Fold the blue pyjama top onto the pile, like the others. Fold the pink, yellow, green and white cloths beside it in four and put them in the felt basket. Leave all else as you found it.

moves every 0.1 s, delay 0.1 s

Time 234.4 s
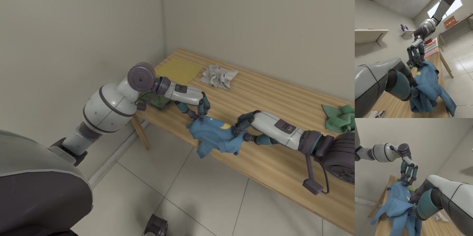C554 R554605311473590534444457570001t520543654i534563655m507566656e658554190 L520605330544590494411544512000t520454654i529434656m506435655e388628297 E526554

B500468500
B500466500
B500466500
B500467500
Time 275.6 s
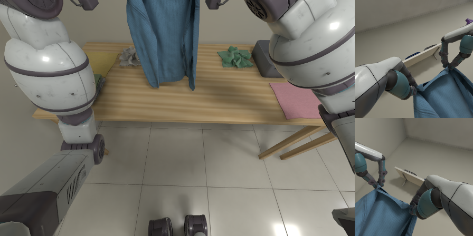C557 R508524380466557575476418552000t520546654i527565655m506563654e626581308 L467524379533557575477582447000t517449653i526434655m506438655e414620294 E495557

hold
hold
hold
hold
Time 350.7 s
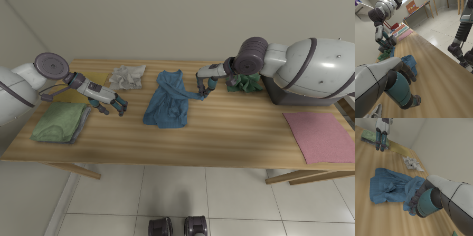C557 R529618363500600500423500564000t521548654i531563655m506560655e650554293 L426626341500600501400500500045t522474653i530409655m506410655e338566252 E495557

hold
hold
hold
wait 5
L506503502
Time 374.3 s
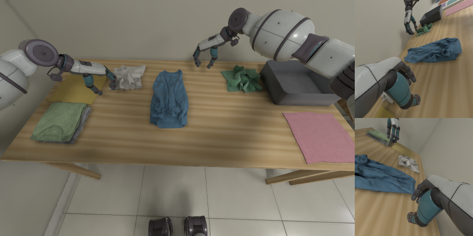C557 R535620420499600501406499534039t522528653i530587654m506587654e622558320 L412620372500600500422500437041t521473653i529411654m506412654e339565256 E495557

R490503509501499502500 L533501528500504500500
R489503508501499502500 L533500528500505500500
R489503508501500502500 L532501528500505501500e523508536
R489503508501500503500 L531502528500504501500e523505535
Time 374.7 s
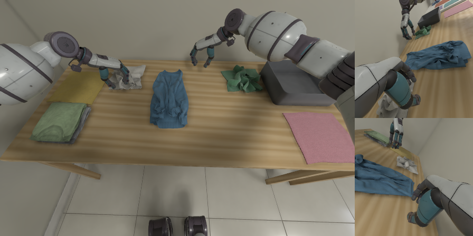C557 R530621423496600501405496532039t522528653i530587654m506587654e618560322 L426620383500600500418500442041t521473653i529411654m506412654e347571270 E495557

R489504508 L530502528501504500500
R490504508501499502500 L529502528501504500500
R489504508501499502500 L528502528501505500500
R489505508501500503500e490503505 L527502528500505500500
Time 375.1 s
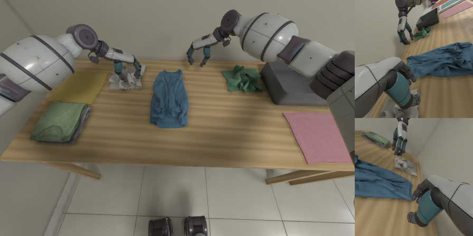C557 R525622427492600502405492531039t522528653i530587654m506587654e613562325 L439621396500600500415500448041t521473653i529411654m506412654e358573285 E495557

R489505508501500503500 L526503528500504500500
R490504507501499502500 L526503529501504500500
R490505506501499502500 L526504528501504500500
R489506506501499502500 L525504528501505500500
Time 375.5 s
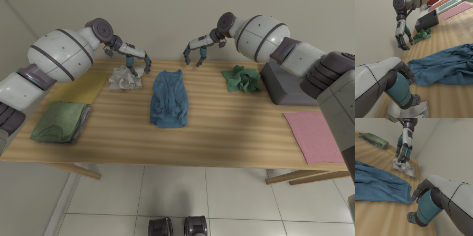C557 R520624430489599503406488531039t522528653i530587654m506587654e608564327 L450622408500600500411500454041t521473653i529411654m506412654e371575298 E495557

R486508507501499503500 L523505528502506498500
R484510510502498503500 L522508529503506495500e532503521
R482512511502498503500 L520514529503507493500
R480514510501498503500 L519517529504507492500
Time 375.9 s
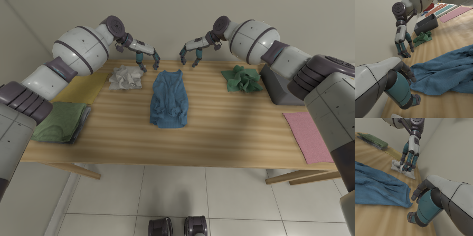C557 R514628434484599504405484528039t522528653i530587654m506587654e602568329 L460625420505600501408505462041t521473653i529411654m506412654e385576309 E495557

R480518509501497503500 L518522528504507491500
R481517509501497503500 L517523528504507491500
R485514507501498503500 L514520523503506493500
R489511504501499502500 L510514517503505496500
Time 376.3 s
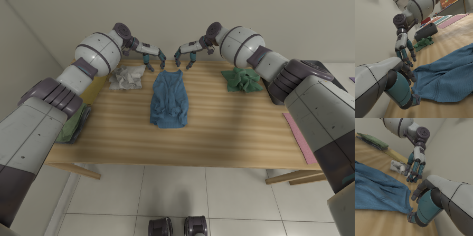C557 R506635437479598504405479524039t522528653i530587654m506587654e591573332 L468634432519598504406520472041t521473653i529411654m506412654e404580317 E495557

R495506502 L505506509502502498500
R498501500 L502502502
hold
hold
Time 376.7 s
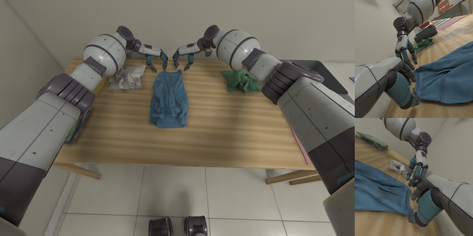C557 R503637438478597505405477523039t522528653i530587654m506587654e586575333 L470637436522597506406523476041t521473653i529411654m506412654e414579322 E495557

R499503498 L499503499
R499506497 L499506497
R499510495e504503498 L499510495
R498512494e503504498 L499512495
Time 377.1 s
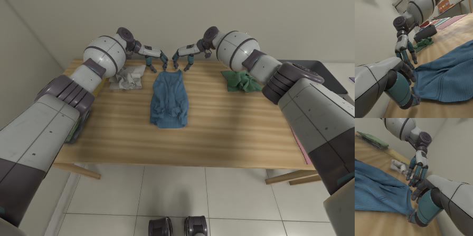C557 R503639437478597505405478523039t522528653i530587654m506587654e587576332 L470638435522597506406522476041t521473653i529411654m506412654e413580321 E495557

R498514495e500506498 L500514496
R499514498 L501514499
R500513500 L501513499
R500510500 L500509500
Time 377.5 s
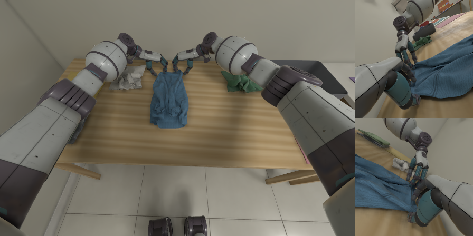C557 R503645436478597505405478523039t522528653i530587654m506587654e587578331 L470644434522597506406523476041t521473653i529411654m506412654e413583320 E495557

R500504500 L499504500
hold
Lt500501501
hold
Rt500501500m500498500 Lt500500501m500502500
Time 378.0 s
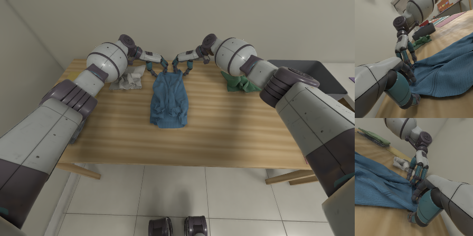C557 R503646436478597505405478523038t521529653i530587654m506587654e586579331 L470645434522597506406522476039t521471653i529411654m506412654e414584320 E495557

Rt500504500i500496500m500495500 Lt500496500i500503500m500505500
R500503501 L500504501t500495500m500505500
Rm500495500 Lt500495500i500503501m500505500
Rt500503500i500496500m500495500 Lt500496500i500503500m500505500
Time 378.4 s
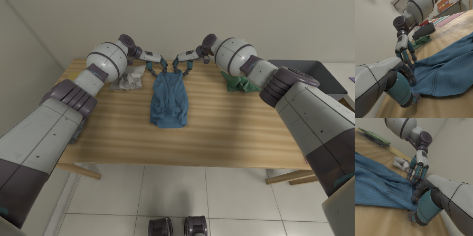C557 R503646436478598505405478523031t521532653i530584654m506583654e586579332 L470645434521598506406522475033t521468653i529414654m506416655e414584320 E495557

Rm500495500 Lt500496500i500504500m500505500
Rt500503500i500496500m500495500 Lt500496500i500506500m500505500
Rt500503500i500496500m500495500 Lt500496500m500505500
Rt500503500i500496500m500495500 Lt500496500i500505500m500505500
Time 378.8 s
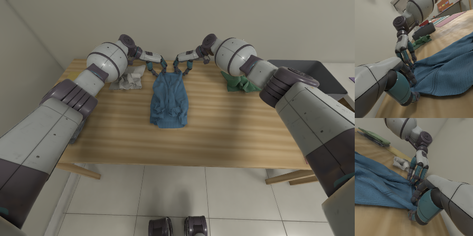C557 R503646436478598505405478523024t521534653i530580654m506577655e586579331 L470645434521598506406522476023t522464653i529419655m506422655e414584320 E495557

Rt500503500i500496500m500495500 Lt500496500i500506500m500505500
Rt500503500i500496500m500495500 Lt500496500m500505500
Rt500503500i500496500m500495500 Lt500496500i500505500m500506500
Rt500504500i500496500m500495500 Lt500496500i500506500m500506500
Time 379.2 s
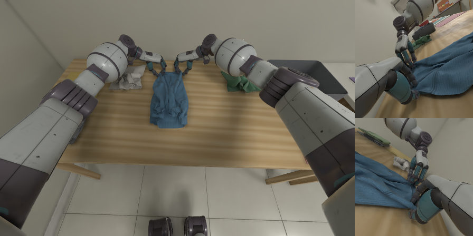C557 R503646436478597505405478523015t521537653i530575654m506571655e586579331 L470646434522597506406522476013t522460653i529425655m506428655e414584320 E495557

Ri500496500m500495499 Lt500495500i500506500m500506500
Rt500504500i500496500m500494499 Lt500495500i500506500m500506500
Rt500504500i500496500m500495500 L500501500t500495500i500506500m500506500
Rt500504500i500495500m500496500 Lt500495500i501506500m500506499
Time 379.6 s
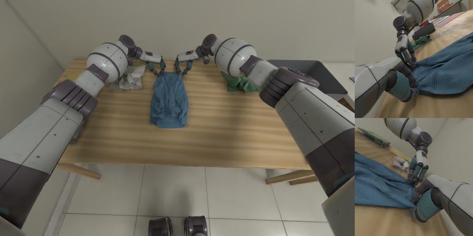C557 R503646436478597505405478523006t522541653i530570654m506565654e586579331 L470646434522597506406522476001t522454653i529432655m506435655e414584320 E495557

Rt500504500i500495500m500496500 Lt500495500i501507499
Rt500504500i500495500 Lt500495500
Rt500505500i500494500 Lt500494500
Rt500506500i500494499 Lt500496499i499502499
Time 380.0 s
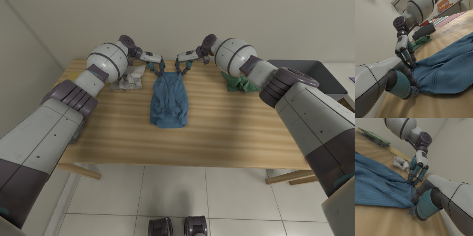C557 R503646436478597505405477523000t522544653i530566655m506562655e586579331 L470646434522597506406523476000t522451654i531437655m505437655e414584320 E495557

Rt500506498m500497498 Lt501487495i499509497m501506497
Rt501518494i499487495m500493496 Lt502476490i498516493m501509495
Rt503528489i499481492m501490495 Lt503470487i498521491m501512494
Rt503532488i499479491m501489495
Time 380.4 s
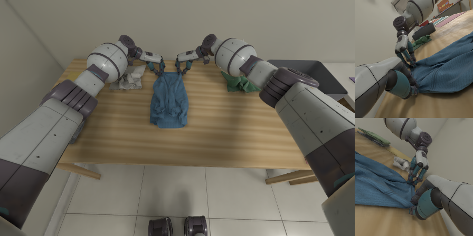C557 R503646436478597505405478523000t521544654i530564655m505562655e586579331 L470646434522597506406523476000t521450654i529438655m506438655e414584320 E495557

hold
Rm501489494 L500501500
R500501500
Ri501479491
hold
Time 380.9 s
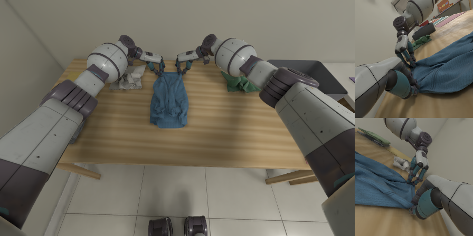C557 R503646436478597505405477523000t521545654i527564655m505561655e586579331 L470646434522597506406523476000t521449654i532440654m505439655e414584320 E495557

hold
R500502500 L500502500
hold
hold
hold
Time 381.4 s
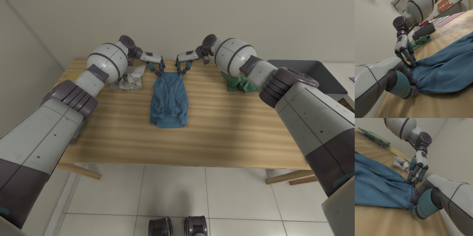C557 R503646436478597505405478523000t522546654i532563655m505561655e586579331 L470646434522597506406523476000t521449654i532440654m505439655e414584320 E495557

L500502501
R500503500
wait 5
R500497499502499500500 L500496500502501500500
R500490498504499499500 L500489499504501501500
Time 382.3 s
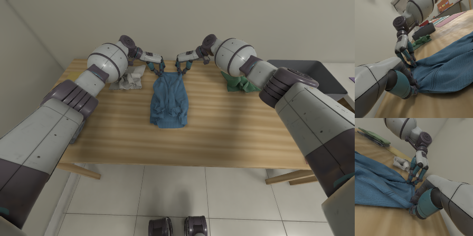C557 R503646436478597505405478523000t522546654i532563655m505561655e586579331 L470646434522597506406523476000t521449654i532440654m505439655e414584320 E495557

R500479497507499499500 L499479497507501501500e473500490
R499472494509499499500 L499472494509501501500
R500470491510499499500e530488492 L498471490510501501500m501506496
R500471489510498500500e530489491 L500473488510502500500
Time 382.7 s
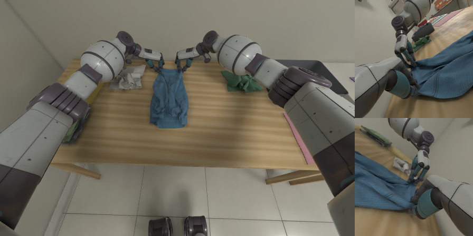C557 R503639434480597514405477520000t522546654i532563655m505561655e594577329 L470639433520597515405523479000t520448653i532440654m505444653e405584316 E495557

R501473487510498500500e529491490 L500474487510502500500
R501476485510498500500e528492488 L501475485510502500500
R500475483510498500500e528491488 L501475483510502500500
R500476480510498500500e527491488 L500477480509502499500
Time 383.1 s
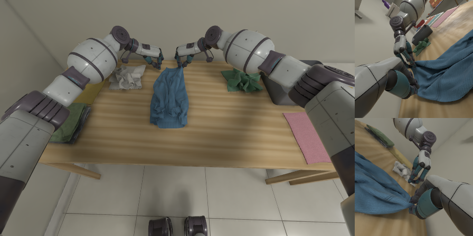C557 R503627430480594528404475514000t522546654i532563655m505560654e607572325 L470627428519594529404524485000t520448653i532440654m505444652e391586308 E495557

R500479478509498500500 L500480478509502500500t501500500i498496500m501492502
R500478478509498500500 L499479479510502500500
R500481476509498500500 L500482477509502500500
R500483476509499500500 L500483476509502500500t501492498i499506498m500499500
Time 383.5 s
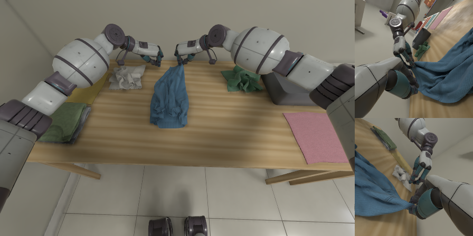C557 R503617421480589541404474508000t522546654i532563655m505560654e618568320 L470617419519589542404525491000t521448653i531435655m506439654e380587300 E495557

R500484475509499500500 L501483475509501500500t502487496i499509497m500503499
R500485473509498499500e521490486 L500486474509501500500t502493498i499506498m500502499
R500487472509498499500e520491486 L500488473509502501500t501500499i500501499m500499500
R500488473509498499500 L500489473509502501500t501501500m500499500
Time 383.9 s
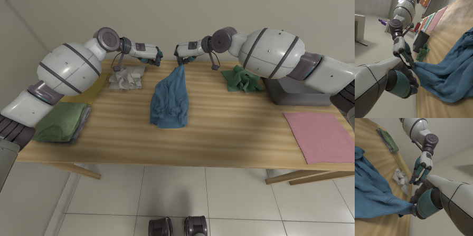C557 R503610411479582553403474502000t522546654i532563655m505560654e628565314 L470610409520582554403526496000t520447653i530435655m506437654e371588291 E495557

R500493477507499499500 L501492478507501500500
R500494484505499500500 L501494484505501500500t501497499i500503499m500501500e488498488
R499498491 L500498492t501497499
hold
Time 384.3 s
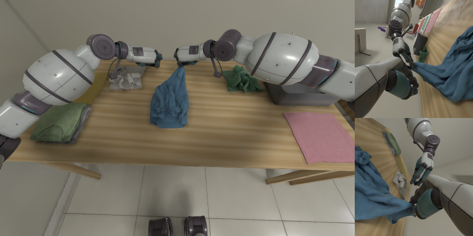C557 R503605402479576562403475498000t522546654i532563655m505560654e634564309 L470605400520576562403525501000t520449653i531435655m506436654e364587284 E495557

hold
hold
hold
hold
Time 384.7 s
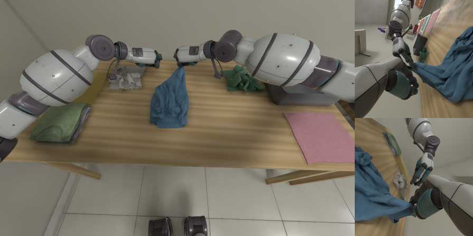C557 R503605401479576562403475497000t522546654i532563655m505560654e634564308 L470605399520576562403525501000t520448653i531435655m506437654e363587283 E495557

hold
Lt501498499i500502500
hold
hold
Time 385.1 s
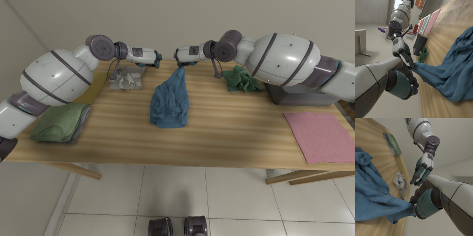C557 R503605401479576562403475497000t522546654i532563655m505560654e634564308 L470605399520576562403525501000t520448653i531435655m506437654e363587283 E495557

Li499502499
hold
hold
hold
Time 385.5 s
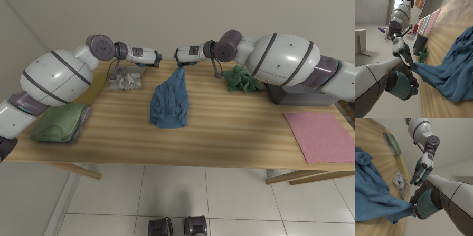C557 R503605401479576562403475497000t522546654i532563655m505560654e634564308 L470605399520576562403525501000t520449653i530435655m506437654e363587283 E495557

L500500503498500500500
L500500507495499500500t501503500i500497500m500495500
L501500511492498500500t500515501i500489501m500488501
L502500514489497500500t501520501i501479501m499473503
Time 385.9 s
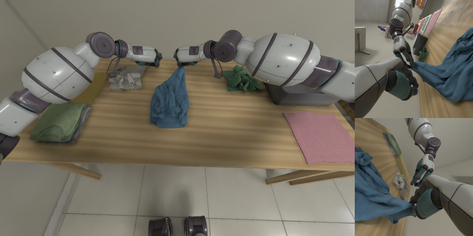C557 R503605401479576562403475498000t522546654i532563655m505560654e634564308 L470605401519579558403525499000t520450652i530434655m506435654e364586285 E495557

L503500515488497500500t500524500i500477500m500481500
L503502515488497500500i500483499m500486499
L504502514489497501500m501494498
L505502514489497501500
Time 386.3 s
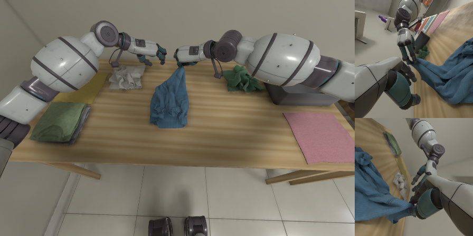C557 R503605401479576562403475498000t522546654i532563655m505560654e634564308 L471606407517588545403524491043t521474653i530410655m505412654e370584293 E495557

L506503514489497500500t501500500i499500500
L507505513488497500500
L508505513488497500500
L509505513489497501500
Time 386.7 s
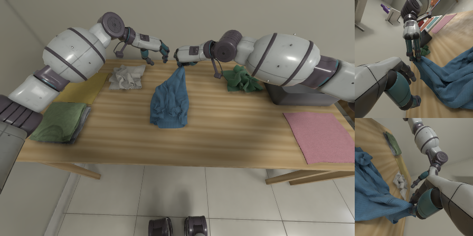C557 R503605401479576562403475498000t522546654i532563655m505560654e634564308 L474608412516594529404521483046t521476653i530409655m506409654e378581301 E495557

L509506512489497501500
L510507512489497500500e521491518
L511508511491498499500
L512509511493498499500
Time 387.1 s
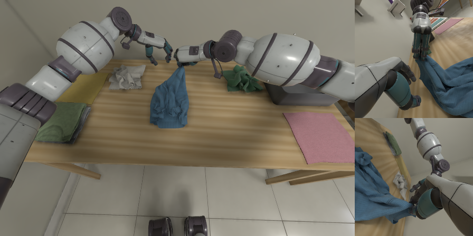C557 R503605401479576562403475498000t522546654i532563655m505560654e634564308 L478611417515598514405518476046t521475653i529409655m506409654e387578309 E495557

L517513510496498498500
L522516510498498497500
L526521509499499496500
L528521510499499496500
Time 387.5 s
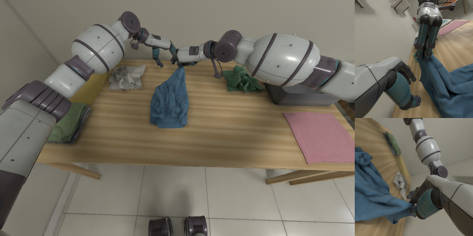C557 R503606401479576562403475498000t522546654i532563655m505560654e634564308 L486617421518598508406520473046t521475653i529409655m506409654e396580314 E495557

L525519508500499497500
L519514505500499498500
L509507502
hold
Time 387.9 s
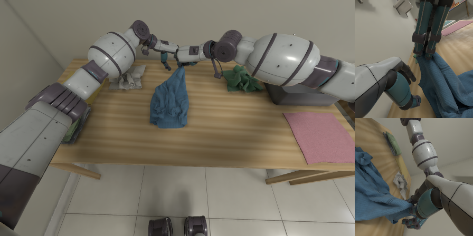C557 R503606401479576562403475498000t522546654i532563655m505560654e634564308 L495625424523597507407524471046t521475653i529409655m506409654e406584316 E495557

hold
hold
L500500500500500499500
L500501500
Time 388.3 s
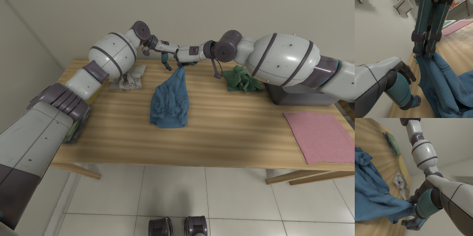C557 R503605401479576562403475497000t522546654i532563655m505560654e634564308 L496625424523597507407524471046t521475653i529409655m506409654e406584317 E495557

L501505499
L502509497e499501499
L503514495
L503517493
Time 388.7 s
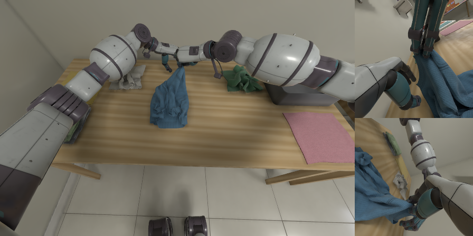C557 R503606401479576562403475498000t522546654i532563655m505560654e634564308 L496627423523597507407524471046t521475653i529409655m506409654e406585316 E495557

L503520491
L503518490
L503514491
L502510493
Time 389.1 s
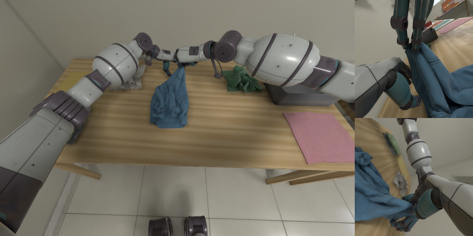C557 R503606401479576562403475497000t522546654i532563655m505560654e634564308 L498635419523597507407524471046t521475653i529409655m506409654e405590313 E495557

L501504496
hold
hold
L500501500
hold
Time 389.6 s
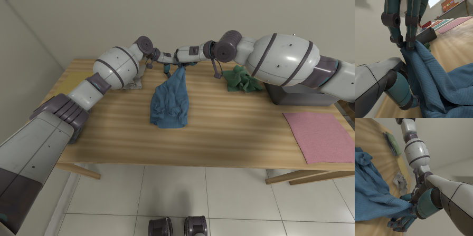C557 R503606401479576562403475497000t522546654i532563655m505560654e634564308 L498637418523597507407524471046t521475653i529409655m506409654e405591312 E495557

hold
Lt500497500i500504500m500503500
Lt500496500i500505500m500504500
Li500505500m500504500
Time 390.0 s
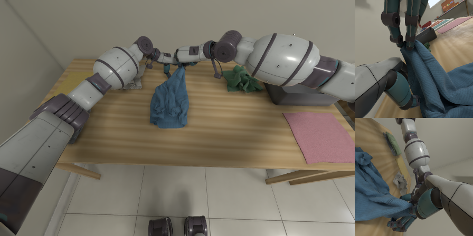C557 R503606401479576562403475498000t522546654i532563655m505560654e634564308 L498637418523597507407524471043t521474653i529411655m506410654e405592312 E495557

Lt500497500i500505500m500504500
Lt500497500i500505500m500504500
Li500505500m500504500
Lt500497500i500505500m500504500
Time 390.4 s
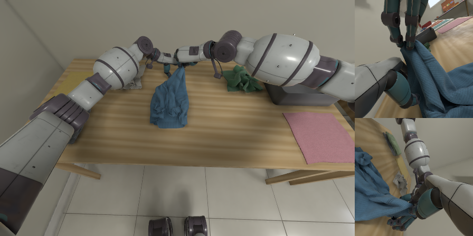C557 R503606401479576562403475498000t522546654i532563655m505560654e634564308 L498637418523597507407524471033t522470653i529417655m506415654e405591312 E495557

Lt500497500i500505500m500504500
Lt500497500i500505500m500504500
Lt500497500i500505500m500504500
Lt500497500i500505500m500504500
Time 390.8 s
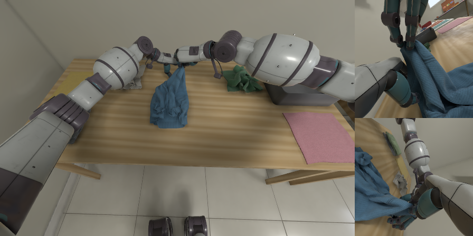C557 R503606401479576562403475498000t522546654i532563655m505560654e634564308 L498637418523597507407524471025t522467653i529423655m506420654e405591312 E495557

Lt500496500i500506500m500504500
Li500506500m500504500
Lt499496500i500506499m500504500
Lt499496500i500506499m500504500
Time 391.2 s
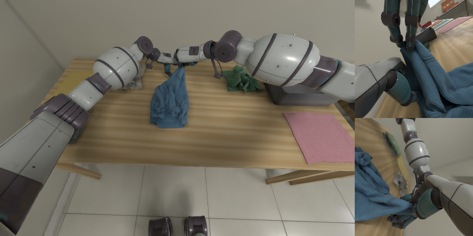C557 R503606401479576562403475497000t522546654i532563655m505560654e634564308 L498637418523597507407524471015t522463653i529430655m506425654e405591312 E495557

Lt500496500i500505500m500504500
Lt500496500m500504500
Lt500496500i500504500m500504500
Lt500496500i501505499m500504500
